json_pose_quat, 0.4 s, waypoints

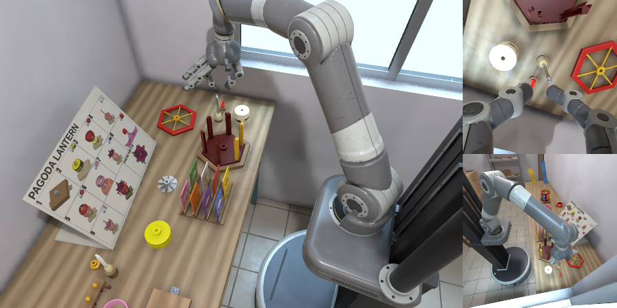R 584 -308 187, 7 4 -100, 87 49 8, 16, tips 0 -21 176, 30 125 157, 0 18 178, -30 125 157. Base. Camera 190 511 970, 25 -55 -79, -92 -38 -2
{"arm": {"position": [0.584, -0.308, 0.187], "rotation": [0.018, 0.503, 0.863, 0.036], "gripper": 0.016, "thumb": [0.000, -0.021, 0.176], "index": [0.030, 0.125, 0.157], "middle": [0.000, 0.018, 0.178], "ring": [-0.030, 0.125, 0.157]}, "base": [0.000, 0.000, 0.000]}

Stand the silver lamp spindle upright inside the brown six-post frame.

{"arm": {"position": [0.604, -0.303, 0.170], "rotation": [0.029, 0.656, 0.753, 0.031], "middle": [0.000, 0.019, 0.179]}}
